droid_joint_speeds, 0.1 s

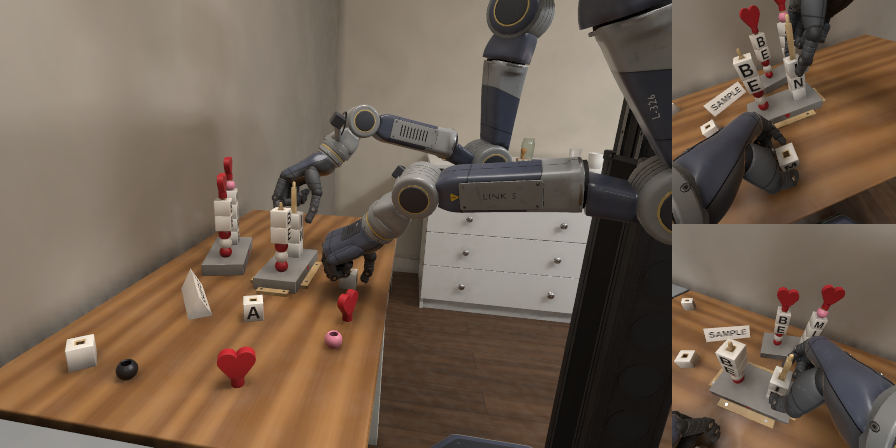R joints 30 10 -50 96 14 -60 28, 490 -40 108, 0 41 -91, 100 0 0, 27, tips 15 18 124, 15 76 125, 6 43 74, -10 41 66, -22 39 60. L joints 11 -20 -24 101 7 -41 14, 366 33 24, 0 -40 -92, -100 -1 1, 28, tips 14 -17 124, 15 -77 126, 6 -44 74, -10 -40 66, -22 -39 60. Torso joints 666. Base. Camera 262 718 321, 18 -94 -28, -98 -19 2

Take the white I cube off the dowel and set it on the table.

[0.00, 0.00, 0.00, 0.00, 0.00, 0.00, 0.00, 0.73, -0.005, 0.028, 0.000, -0.005, -0.019, 0.000, 0.000, 0.000, 0.000, 0.000, 0.000, 0.000, 0.000, 0.000, 0.000, 0.00, 0.00, 0.00, 0.00, 0.00, 0.00, 0.00, 0.70, 0.000, 0.000, 0.000, 0.000, 0.000, 0.000, 0.000, 0.000, 0.000, 0.000, 0.000, 0.000, 0.000, 0.000, 0.000, 0.000, 0.000, 0.000, 0.00]
